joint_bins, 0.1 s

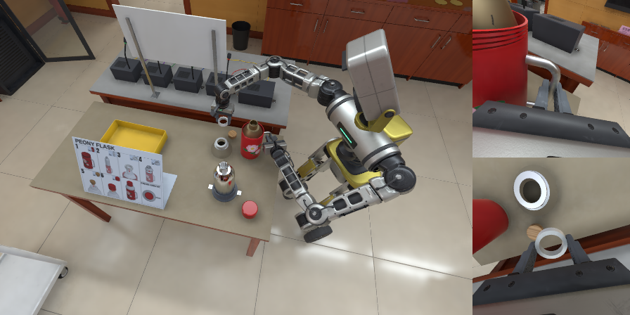R joints 81 65 -88 78 87 -84 -40, 473 -438 136, 0 0 -100, 80 -60 0, 56. L joints 51 1 -93 88 -100 18 -31, 269 -274 110, -14 -93 -34, -99 15 0, 12. Torso joints 367. Base. Camera 702 365 1089, -19 -50 -85, -94 33 2

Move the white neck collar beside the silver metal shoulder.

122 122 126 113 129 136 133 98 128 128 128 127 129 127 127 0 129 128 128 128
